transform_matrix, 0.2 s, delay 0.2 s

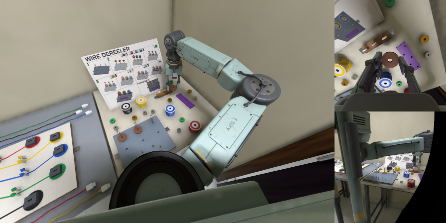R 742 -132 879, 1 -1 -100, -15 -99 1, 42. Base. Head -10 54. Camera 228 -12 1338, 58 -10 -81, -17 -99 0
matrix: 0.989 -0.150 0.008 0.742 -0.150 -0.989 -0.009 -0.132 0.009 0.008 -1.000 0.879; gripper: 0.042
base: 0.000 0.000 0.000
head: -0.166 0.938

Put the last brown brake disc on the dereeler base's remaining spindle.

matrix: 0.989 -0.150 0.001 0.647 -0.150 -0.989 0.001 -0.056 0.001 -0.001 -1.000 0.896; gripper: 0.038
